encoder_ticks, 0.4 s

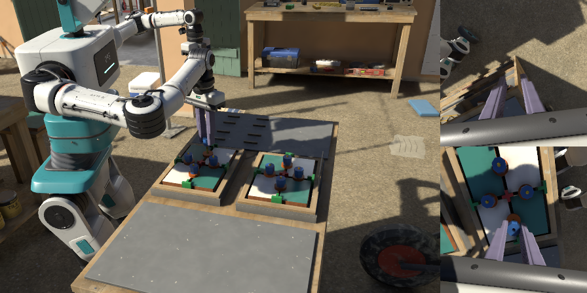R joints 84 25 -78 99 -94 100 -160, 446 -78 96, 0 1 -100, -79 61 0, 24. L joints 102 82 -93 113 95 -98 -6, 377 411 126, 0 0 -100, 60 80 0, 29. Torso joints 367. Camera 556 -1146 659, -6 87 -48, 100 4 -4
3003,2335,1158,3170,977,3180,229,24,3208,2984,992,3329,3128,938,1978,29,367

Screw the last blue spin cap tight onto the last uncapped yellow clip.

2997,2336,1153,3171,971,3174,225,0,3208,2984,992,3329,3128,938,1978,29,367
